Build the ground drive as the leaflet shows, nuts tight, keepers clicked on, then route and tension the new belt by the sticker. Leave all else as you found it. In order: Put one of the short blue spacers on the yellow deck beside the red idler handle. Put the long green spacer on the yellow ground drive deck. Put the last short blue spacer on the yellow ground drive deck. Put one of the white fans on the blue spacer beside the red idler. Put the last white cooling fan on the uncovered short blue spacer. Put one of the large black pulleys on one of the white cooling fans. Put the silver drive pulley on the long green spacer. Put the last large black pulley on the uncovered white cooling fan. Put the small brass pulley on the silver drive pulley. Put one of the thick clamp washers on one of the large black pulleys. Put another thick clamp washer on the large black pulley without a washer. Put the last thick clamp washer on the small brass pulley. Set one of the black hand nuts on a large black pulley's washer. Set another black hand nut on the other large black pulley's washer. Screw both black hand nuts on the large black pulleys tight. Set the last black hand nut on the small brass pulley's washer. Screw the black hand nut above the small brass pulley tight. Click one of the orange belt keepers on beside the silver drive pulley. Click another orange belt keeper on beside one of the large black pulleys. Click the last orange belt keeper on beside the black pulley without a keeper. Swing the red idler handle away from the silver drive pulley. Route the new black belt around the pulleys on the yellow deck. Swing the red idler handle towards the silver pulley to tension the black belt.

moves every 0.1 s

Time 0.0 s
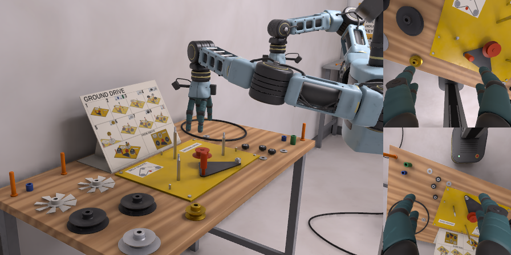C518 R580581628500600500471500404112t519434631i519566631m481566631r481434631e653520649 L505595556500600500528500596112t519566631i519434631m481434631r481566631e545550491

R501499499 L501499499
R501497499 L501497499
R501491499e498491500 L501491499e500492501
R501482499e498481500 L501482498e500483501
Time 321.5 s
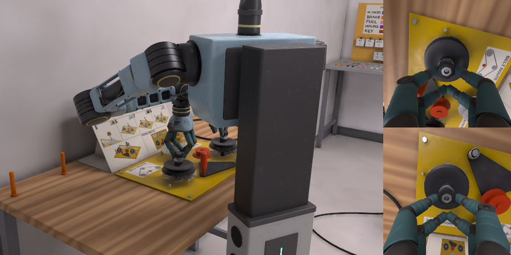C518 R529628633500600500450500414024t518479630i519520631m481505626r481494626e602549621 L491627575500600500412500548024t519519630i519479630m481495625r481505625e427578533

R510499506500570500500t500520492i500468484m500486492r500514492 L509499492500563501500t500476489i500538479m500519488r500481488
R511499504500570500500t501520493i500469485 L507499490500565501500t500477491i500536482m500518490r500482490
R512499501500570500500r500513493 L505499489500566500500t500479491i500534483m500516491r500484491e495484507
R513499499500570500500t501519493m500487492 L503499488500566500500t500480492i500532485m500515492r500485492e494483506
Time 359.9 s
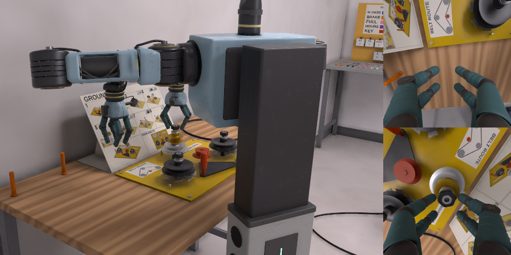C518 R486619624500600500401500516038t519473631i519527631m481526631r481473631e561551617 L438613563500600500573500431028t519522631i519478631m481478631r481521631e413544492

R491499496500426501500e488497495
R492499494500426500500e488499494
R493499492501426501500e489500495
R495500490501425501500e491501496
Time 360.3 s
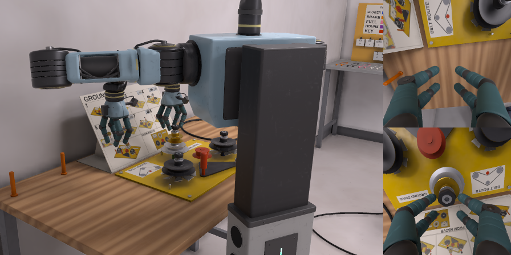C518 R482618623500600499433500426038t519473631i519527631m481526631r481473631e557550615 L438613563500600500573500431028t519522631i519478631m481478631r481521631e413544492

R497500488501425501500e496500498
R500499488501425500500e498498499
R502499488500425500500e500498500
R504499488500425500500e502498501
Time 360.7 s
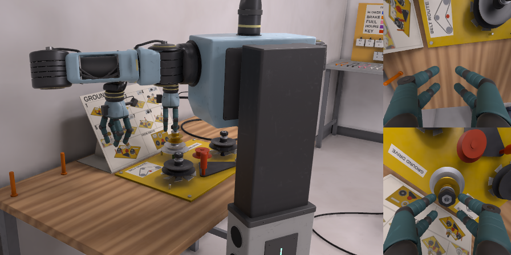C518 R481618620500600500504500400038t519473631i519527631m481526631r481473631e557550615 L438613563500600500573500431028t519522631i519478631m481478631r481521631e413544492

R506500489500427500500t500505500i500495500m500496501r500505500e505498502
R508499491500434500500
R508499494500445500500t500505500i500495500m500496500r500505500
R506499496500464500500t500505500i500495500m500495500r500505500
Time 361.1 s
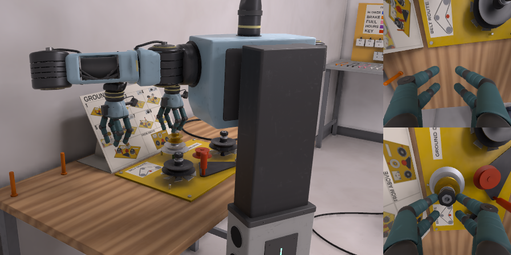C518 R483618616500600500581500442030t519477631i519523631m481523631r481478631e558549616 L438613563500600500573500431028t519522631i519478631m481478631r481521631e413544492

Rt500507498i500490497m500489497r500511497
Rt500521491i500468485m500469485r500531485
Rt500532482i500454468m500456469r500543469
Rt500530484i500456471m500467476r500533476
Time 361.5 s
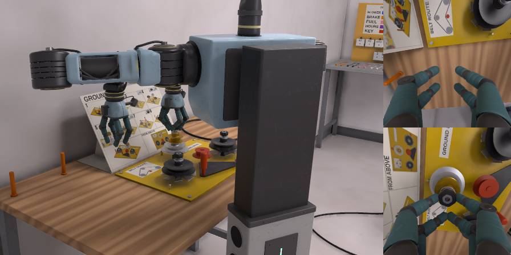C518 R483619616500600500589500455024t519480630i519521631m481505625r481495625e559549616 L438613563500600500573500431028t519522631i519478631m481478631r481521631e413544492

Rt500525488i500461477m500479486r500521486
R501499500500508501500t500521491i500466482m500484491r500516491
R499499501500523501500t500519492i500468484m500486492r500514492
R497499503500541500500t500518492i500470485m500487493r500513493
